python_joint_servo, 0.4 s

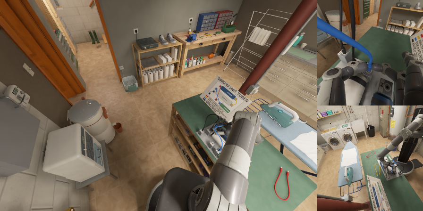R joints 15 84 -29 73 -50 -107 150, 669 -121 93, 38 79 -48, 91 -42 3, 7, tips 0 -17 157, 30 96 176, 0 13 159, -30 101 174. Torso joints 932. Base. Camera 13 181 998, 61 21 -76, 33 -95 0
arm.servo_j([0.261, 1.469, -0.515, 1.270, -0.870, -1.862, 2.613])
arm.gripper.move(0.007)
arm.move_thumb(0.000, -0.017, 0.157)
arm.move_index(0.030, 0.096, 0.176)
arm.move_middle(0.000, 0.013, 0.159)
arm.move_ring(-0.030, 0.101, 0.174)
torso.move(0.932)
base.move(0.000, 0.000, 0.000)

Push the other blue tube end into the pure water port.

arm.servo_j([0.263, 1.478, -0.513, 1.260, -0.870, -1.857, 2.612])
arm.gripper.move(0.000)
arm.move_thumb(0.000, -0.003, 0.149)
arm.move_middle(0.000, -0.010, 0.145)
arm.move_ring(-0.030, 0.107, 0.171)
base.move(0.000, 0.000, -0.001)
